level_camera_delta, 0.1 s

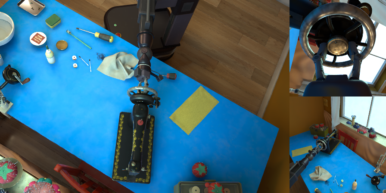R 142 1068 459, -6 0 -100, 45 -89 -3, 40. Camera 1250, 13 92 38, 99 -14 0

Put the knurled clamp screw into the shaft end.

R500501500499501499489
